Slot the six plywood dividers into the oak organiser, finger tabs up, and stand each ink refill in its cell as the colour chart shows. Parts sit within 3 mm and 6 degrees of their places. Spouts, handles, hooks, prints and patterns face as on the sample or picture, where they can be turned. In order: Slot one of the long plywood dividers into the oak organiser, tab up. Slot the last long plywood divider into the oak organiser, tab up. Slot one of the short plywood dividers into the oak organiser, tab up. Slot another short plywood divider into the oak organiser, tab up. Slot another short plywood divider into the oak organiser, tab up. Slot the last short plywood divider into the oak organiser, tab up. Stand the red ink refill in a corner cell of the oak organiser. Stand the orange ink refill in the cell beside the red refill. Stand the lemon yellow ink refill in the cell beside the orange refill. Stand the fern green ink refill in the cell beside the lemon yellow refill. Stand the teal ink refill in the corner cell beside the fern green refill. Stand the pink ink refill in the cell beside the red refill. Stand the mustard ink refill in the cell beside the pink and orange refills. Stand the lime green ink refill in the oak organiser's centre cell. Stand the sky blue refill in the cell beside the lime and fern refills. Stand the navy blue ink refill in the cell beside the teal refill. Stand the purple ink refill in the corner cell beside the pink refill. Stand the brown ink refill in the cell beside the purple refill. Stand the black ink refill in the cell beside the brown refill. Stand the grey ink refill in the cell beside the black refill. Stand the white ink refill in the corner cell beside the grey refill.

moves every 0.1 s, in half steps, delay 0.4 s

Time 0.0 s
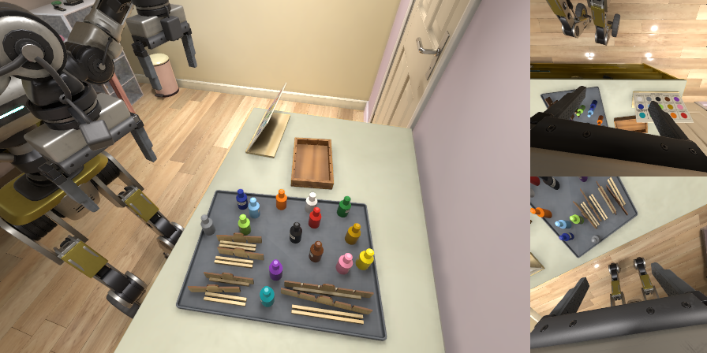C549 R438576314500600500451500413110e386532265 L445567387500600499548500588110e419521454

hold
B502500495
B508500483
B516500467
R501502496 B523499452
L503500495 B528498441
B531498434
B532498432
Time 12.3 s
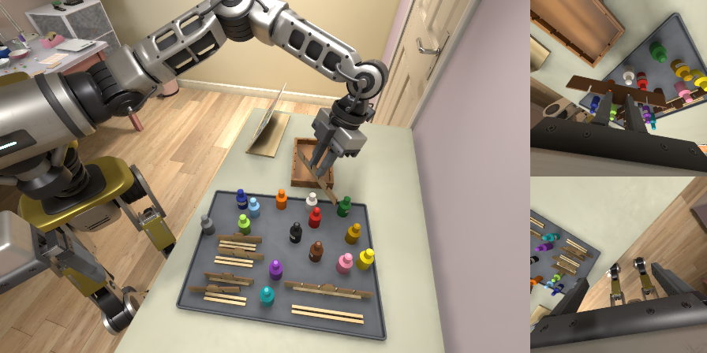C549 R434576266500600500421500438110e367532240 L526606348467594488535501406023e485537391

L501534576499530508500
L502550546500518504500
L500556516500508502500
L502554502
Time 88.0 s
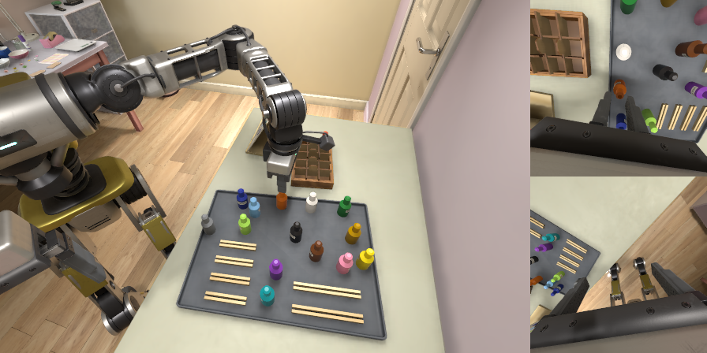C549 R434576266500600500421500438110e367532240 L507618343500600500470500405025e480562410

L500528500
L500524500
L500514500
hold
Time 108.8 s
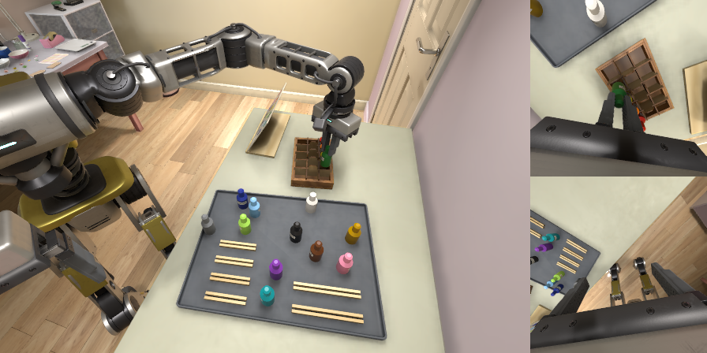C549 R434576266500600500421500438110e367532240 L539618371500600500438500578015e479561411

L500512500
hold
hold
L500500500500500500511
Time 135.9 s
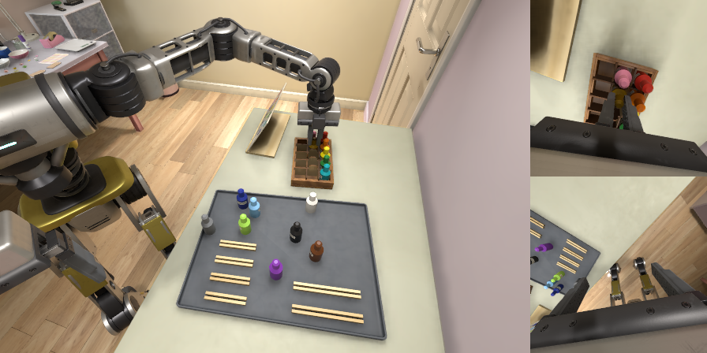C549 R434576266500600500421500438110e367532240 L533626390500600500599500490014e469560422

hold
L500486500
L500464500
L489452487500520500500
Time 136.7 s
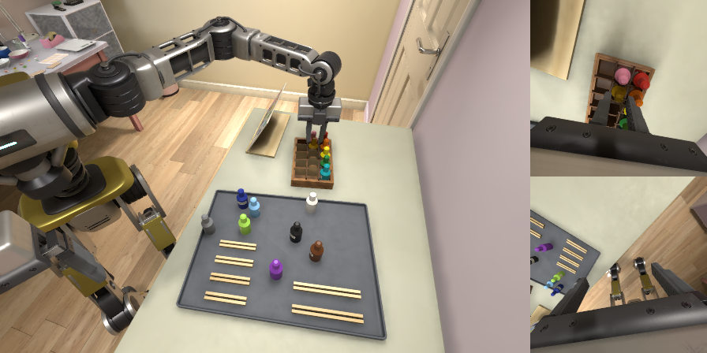C549 R434576266500600500421500438110e367532240 L533621390500600500599500488026e469560423

L450502435500596502500
L450502435500598502500
L450502435498596500500
L450504435498596500500e515508487
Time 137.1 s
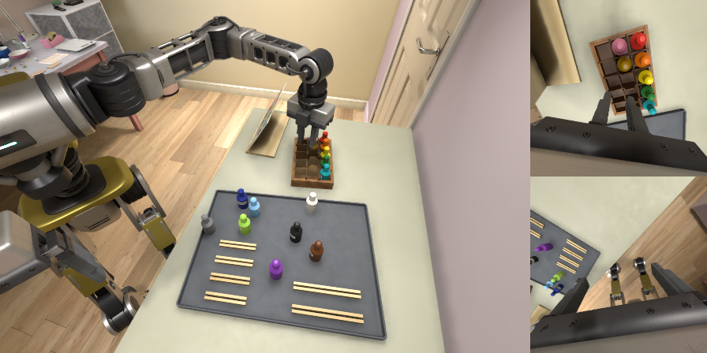C549 R434576266500600500421500438110e367532240 L524616378500600500575500434026e468560424

L450504435500596502500e520510482
L452502435500596502500
L452502435500596500500
L450502435500596500500
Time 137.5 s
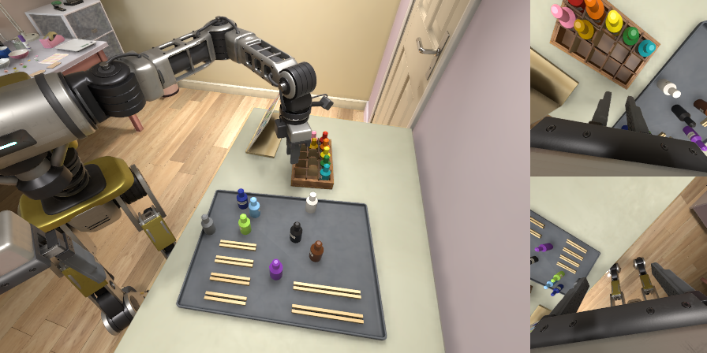C549 R434576266500600500421500438110e367532240 L513617364500600500512500401026e469560422

L450502435500596502500
L450502435500596502500
L450502435498596500500
L450502437498596500500
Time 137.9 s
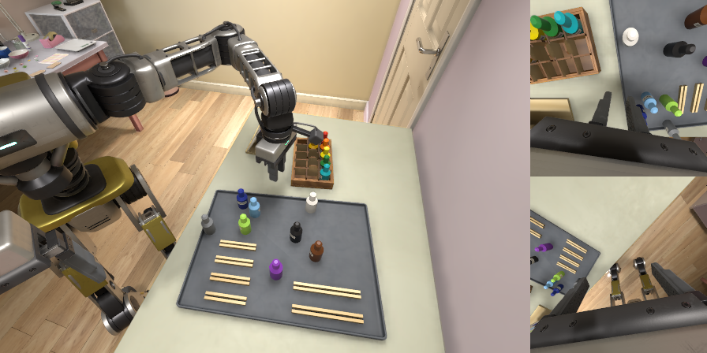C549 R434576266500600500421500438110e367532240 L502617349500600500442500418026e474562417

L452502437500594502500
L459502446500580502500e530504445
L470502459500560500500e522498458
L482500476500536500500
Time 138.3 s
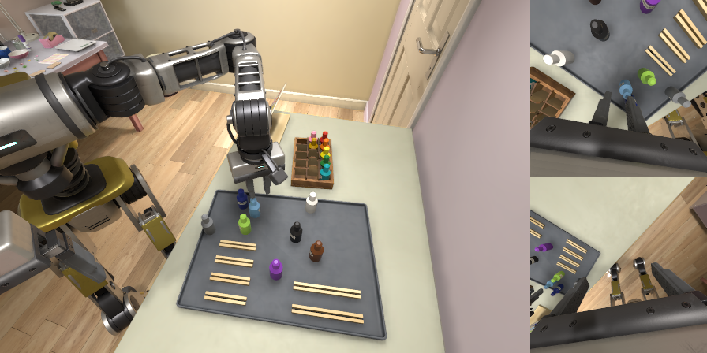C549 R434576266500600500421500438110e367532240 L491617335500600500402500478026e481563408

L493500491500514500500
L498500498
hold
hold
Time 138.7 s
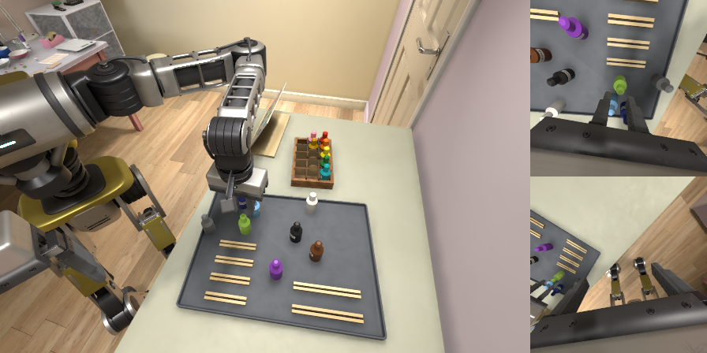C549 R434577266500600500421500438110e367531240 L483618325500600500405500531026e488564397

L502514500500500500500
L502526502
L500530502
L500528500
L500526500
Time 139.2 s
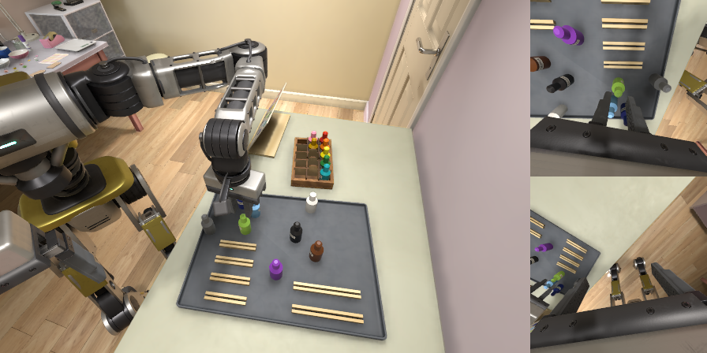C549 R434576266500600500421500438110e367532240 L482618324500600500406500534026e488565396

L500522500
L500514500
hold
hold
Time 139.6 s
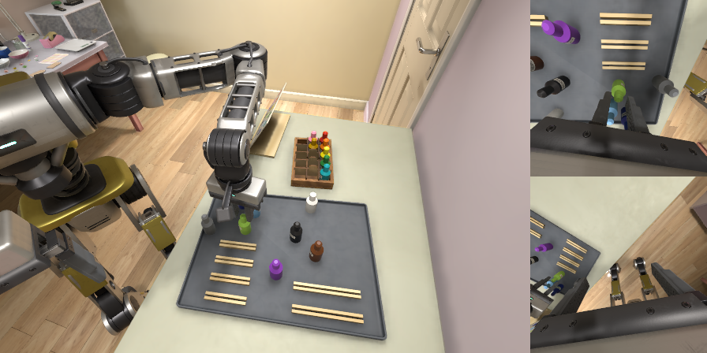C549 R434576266500600500421500438110e367532240 L482624324500600500406500534026e488566396

hold
L500498500500500500474
hold
hold
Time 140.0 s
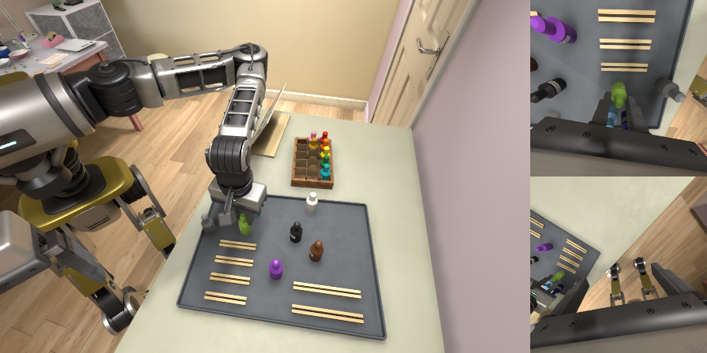C549 R434576266500600500421500438110e367532240 L482627324500600500406500534026e488567396

hold
L500488500
L500466500
L498440500
L500418500
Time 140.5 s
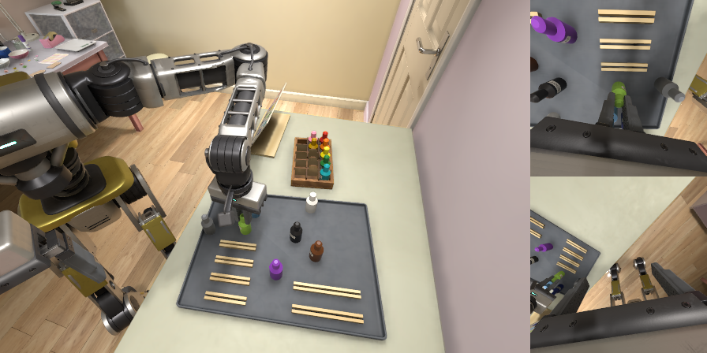C549 R434576266500600500421500438110e367532240 L482627324500600500406500534015e488567396

L509412511500502500500
L525420531500504500500
L547444553500506500500
L565474575502508502500
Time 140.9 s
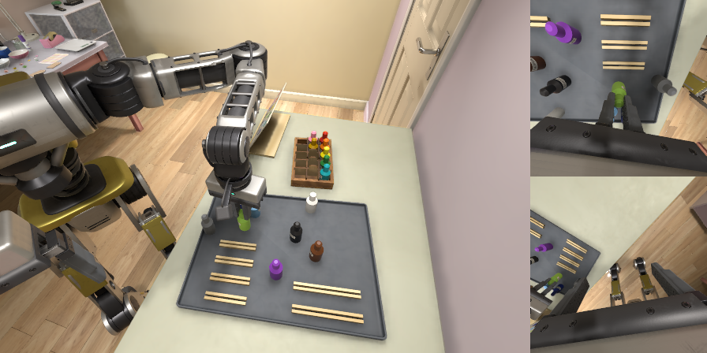C549 R434576266500600500421500438110e367532240 L482620324500600500406500534015e488565396

L576494586502510500500
L578500590500512500500
L576500590500512500500
L576500590500510498500
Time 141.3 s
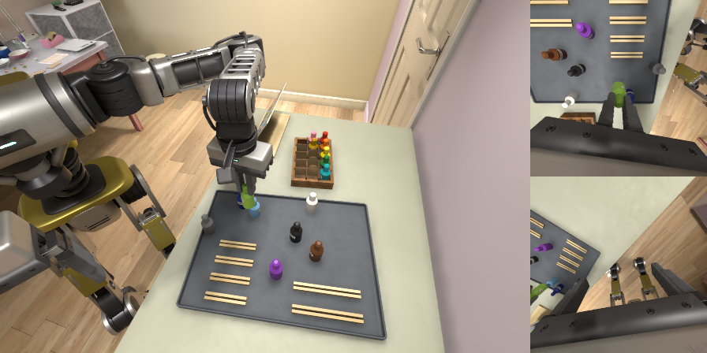C549 R434576266500600500421500438110e367532240 L488603330500600500407500537015e486562402

L578500590502510498500e477502530
L578500590502512500500e484506519
L578500588500512500500e489504511
L576500586500512498500
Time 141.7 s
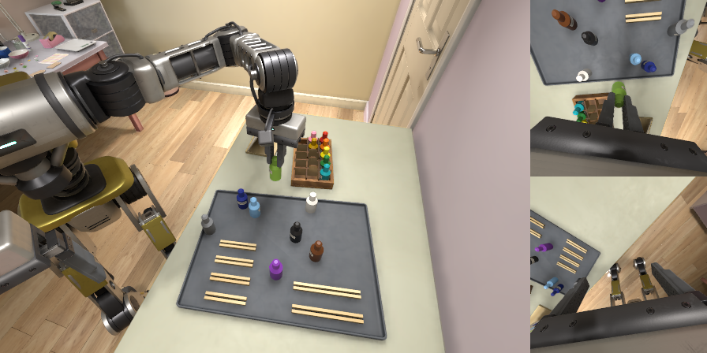C549 R434576266500600500421500438110e367532240 L504602350499600500410499544015e477561415

L563506572502510498500
L545516551502506498500
L526518527500504498500
L509510509
